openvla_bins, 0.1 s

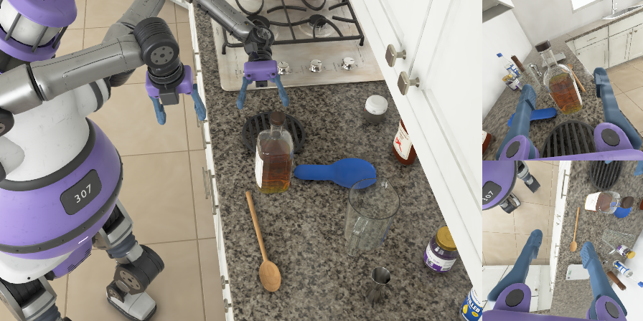R -123 -97 1250, 13 54 83, 99 -10 -9, 68. L 55 -150 1545, 3 83 -56, -100 6 3, 100. Camera 2171, 2 -66 -75

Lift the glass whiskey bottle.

129 127 128 131 137 144 173 133 131 134 118 119 126 255
